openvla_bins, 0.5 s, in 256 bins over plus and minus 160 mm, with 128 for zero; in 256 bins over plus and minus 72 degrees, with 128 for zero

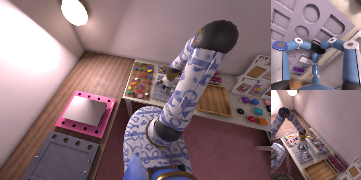R 242 -14 816, 0 49 87, 25 -85 47, 26, tips 0 -21 131, 19 8 132, -19 9 132. Base. Camera 720, 0 -49 -87

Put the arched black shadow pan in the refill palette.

128 129 130 128 128 129 19 128 128 128 127 129 128 128 128 128 128 128 128
